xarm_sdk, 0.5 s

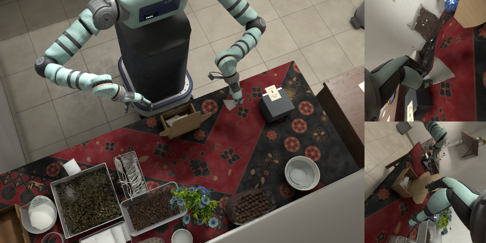R 477 -247 954, 34 0 -94, 25 96 9, 81, tips 13 -10 103, 18 89 104, 3 90 105. L 575 173 856, 15 21 -97, -99 4 -15, 0, tips 13 -32 103, 18 -44 104, 3 -43 105. Base. Camera 1036 -356 2318, -30 17 -94, 41 91 4
right.set_servo_cartesian([477.0, -247.5, 953.5, 174.5, 19.2, 163.4])
right.set_gripper_position(850)
right.move_thumb(12.7, -10.4, 103.3)
right.move_index(17.8, 89.0, 104.3)
right.move_middle(3.4, 89.7, 105.3)
left.set_servo_cartesian([574.7, 172.9, 856.3, -171.3, 12.3, -90.7])
left.set_gripper_position(0)
left.move_thumb(12.7, -31.6, 103.4)
left.move_index(17.6, -44.5, 104.5)
left.move_middle(3.1, -43.5, 104.7)
base.move(0.0, 0.0, 0.0)

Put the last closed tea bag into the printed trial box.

right.set_servo_cartesian([477.2, -247.8, 953.3, 174.4, 19.2, 163.4])
right.move_thumb(12.6, -10.3, 103.3)
right.move_middle(3.4, 89.6, 105.3)
left.set_servo_cartesian([531.8, 50.9, 857.4, -164.2, 12.1, -90.7])
left.move_thumb(12.8, -32.9, 103.2)
left.move_index(17.6, -42.6, 104.6)
left.move_middle(3.1, -43.2, 104.6)
base.move(0.0, 0.1, 0.0)
